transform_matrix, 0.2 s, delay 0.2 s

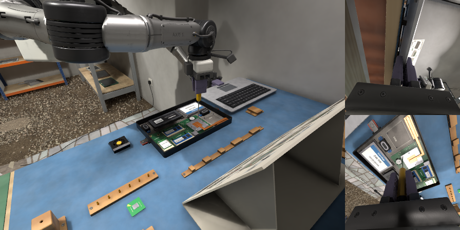R 579 -98 141, 0 0 -100, 47 -88 0, 16. L 639 231 12, 75 -66 0, 0 0 100, 5. Base. Camera 659 -672 406, -26 80 -54, 96 26 -7
right matrix: 0.881 0.473 0.005 0.579 0.473 -0.881 -0.003 -0.098 0.003 0.005 -1.000 0.141; gripper: 0.016
left matrix: 0.658 0.001 0.753 0.639 0.753 -0.002 -0.658 0.231 0.001 1.000 -0.002 0.012; gripper: 0.005
base: 0.000 0.000 0.000

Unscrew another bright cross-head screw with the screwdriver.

right matrix: 0.882 -0.472 0.004 0.579 -0.472 -0.882 0.001 -0.101 0.003 -0.003 -1.000 0.141; gripper: 0.000
left matrix: 0.658 -0.003 0.753 0.639 0.753 -0.002 -0.658 0.231 0.003 1.000 0.001 0.012; gripper: 0.000
